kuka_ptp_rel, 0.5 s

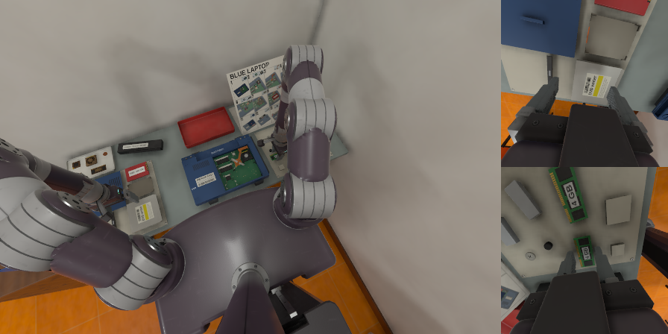R joints 24 62 15 107 0 -4 67, 352 -317 26, 0 0 -100, -100 0 0, 39. L joints 30 41 29 100 2 11 -32, 362 362 102, 0 -1 -100, 0 -100 1, 94. Torso joints 824. Base. Camera -3 -23 873, 37 -16 -91, -40 -92 0

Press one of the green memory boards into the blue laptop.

R: PTP_REL {A1 0.01, A2 0.95, A3 0.24, A4 -0.98, A5 0.13, A6 -0.09, A7 -0.11}
R: GRIP(26.5)
